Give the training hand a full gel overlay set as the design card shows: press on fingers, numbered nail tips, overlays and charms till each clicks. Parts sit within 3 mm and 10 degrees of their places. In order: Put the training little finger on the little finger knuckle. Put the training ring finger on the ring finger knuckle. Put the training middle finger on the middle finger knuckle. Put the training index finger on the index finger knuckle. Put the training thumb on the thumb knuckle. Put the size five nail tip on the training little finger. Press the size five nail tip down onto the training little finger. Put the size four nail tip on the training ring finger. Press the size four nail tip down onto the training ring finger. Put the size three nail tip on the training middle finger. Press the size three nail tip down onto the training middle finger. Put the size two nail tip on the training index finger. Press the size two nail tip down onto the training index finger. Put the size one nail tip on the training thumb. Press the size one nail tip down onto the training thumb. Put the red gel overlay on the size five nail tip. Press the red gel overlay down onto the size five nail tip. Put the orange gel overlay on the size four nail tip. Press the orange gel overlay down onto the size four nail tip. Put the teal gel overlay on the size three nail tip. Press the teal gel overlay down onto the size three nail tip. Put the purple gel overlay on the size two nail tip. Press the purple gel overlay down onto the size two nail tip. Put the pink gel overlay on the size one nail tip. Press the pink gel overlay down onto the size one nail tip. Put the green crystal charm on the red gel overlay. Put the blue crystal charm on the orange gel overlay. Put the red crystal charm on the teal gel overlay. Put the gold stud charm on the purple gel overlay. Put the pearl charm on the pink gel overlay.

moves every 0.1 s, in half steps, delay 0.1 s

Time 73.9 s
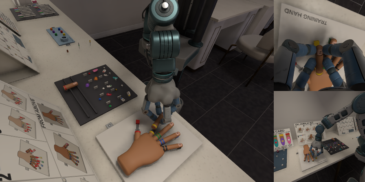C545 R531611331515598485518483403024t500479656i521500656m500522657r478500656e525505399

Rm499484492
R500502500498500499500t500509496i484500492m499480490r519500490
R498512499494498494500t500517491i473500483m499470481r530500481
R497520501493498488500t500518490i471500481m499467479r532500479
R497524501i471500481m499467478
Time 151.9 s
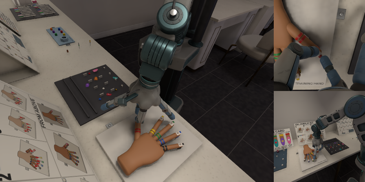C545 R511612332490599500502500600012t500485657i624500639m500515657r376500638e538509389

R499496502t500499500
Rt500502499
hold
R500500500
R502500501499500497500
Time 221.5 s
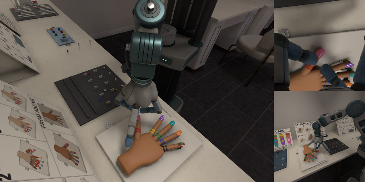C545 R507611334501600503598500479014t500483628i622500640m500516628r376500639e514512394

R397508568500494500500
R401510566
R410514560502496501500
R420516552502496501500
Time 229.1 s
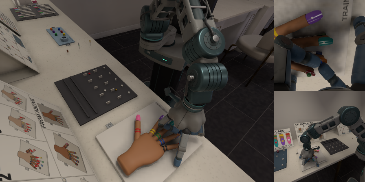C545 R547621318500600496598500481002t500490626i598500656m500511626r402500656e535519381

R497480501t500498500m500502500
R491462506500504500500t500495500m500505500
R471458526500510500500i503500498r497500498
R443468549500518500500i512500493r489500493
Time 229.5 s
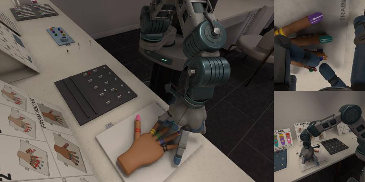C545 R545616319499600497598500479008t500486626i599500656m500514627r401500656e534517383

R420478567503526499500t500498501i518500488r483500489
R407484578503532499500i519500487m500501501r482500488
R404488583503532499500i514500490r485500489
R403492584504532498500i509500493
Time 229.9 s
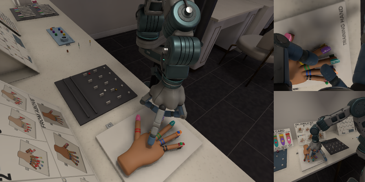C545 R528611333499600497592500460013t500484627i617500644m500516627r384500645e525509395

R400494585504532498500i505500496r494500495
R398498584503534499500
R400498585503534499500e448488567
R401500583504532498500i501500499
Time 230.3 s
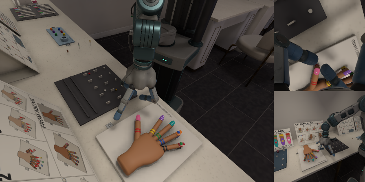C545 R508610351500600498580499440013t500484627i623500639m500516627r377500639e514504409

R401502583504532498500
R401504583503534499500
R401504583503532499500
R400506585503532499500
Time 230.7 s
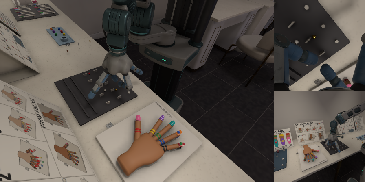C545 R487611369501600500563500422013t500484627i624500639m500516627r376500639e504502422

R401510583503532499500
R405512581501532498500
R410514577501530498500
R417516570501528498500
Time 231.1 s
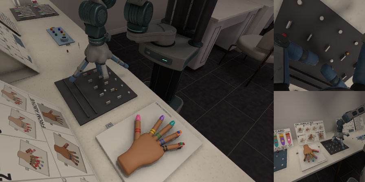C545 R467613386502600501544499410013t500484627i624500638m500516627r376500639e496502432

R433518557503522499500
R448520545502518501500
R463522530500512500500
R478520519500508500500
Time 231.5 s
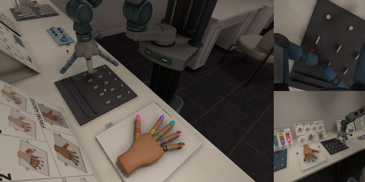C545 R454617398503600501529500404013t500484627i624500638m500516627r376500639e489503436

R490514508
hold
hold
hold
R500514500
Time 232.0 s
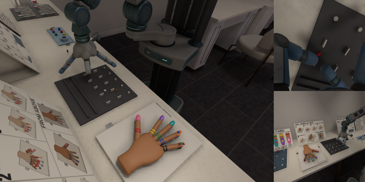C545 R452619399503600501527500404013t500484627i624500638m500516627r376500639e486504436

R500530500
R500534500
R500528500
R500520500
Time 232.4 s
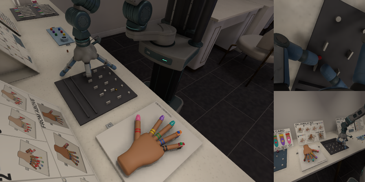C545 R452624399503600501527500404013t500484627i624500638m500516627r376500639e484506433

R500516500
R500512500r499500499
R500508500i501500499r499500499
R500508500i501500499r499500499
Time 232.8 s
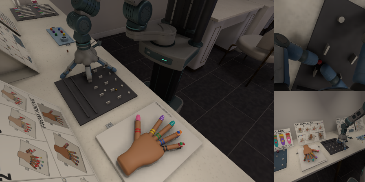C545 R452627399503600501527500404013t500484627i625500638m500516627r375500637e482507432

R500506500
hold
Rr502500501
Ri499500501r502500502
